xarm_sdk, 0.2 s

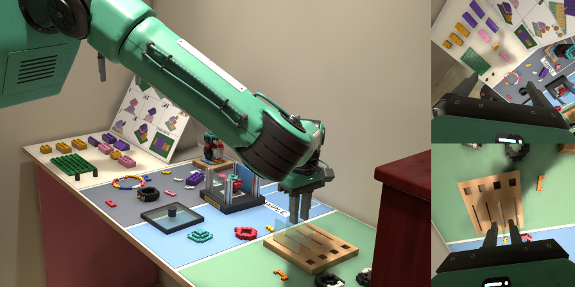R 517 -469 88, 0 0 -100, -95 32 0, 25. L 659 240 291, 0 0 -100, 29 -96 0, 110. Base. Camera -616 -992 709, 78 53 -34, 57 -82 2
right.set_servo_cartesian([517.0, -468.7, 87.9, -180.0, 0.1, -108.4])
right.set_gripper_position(192)
left.set_servo_cartesian([659.4, 240.4, 290.8, 179.8, -0.2, 17.1])
left.set_gripper_position(850)
base.move(0.0, 0.0, 0.0)

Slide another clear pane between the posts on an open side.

right.set_servo_cartesian([516.5, -469.1, 69.5, -179.9, -0.1, -108.4])
left.set_servo_cartesian([659.4, 240.3, 290.8, 179.8, -0.2, 17.1])
base.move(0.1, 0.1, 0.0)
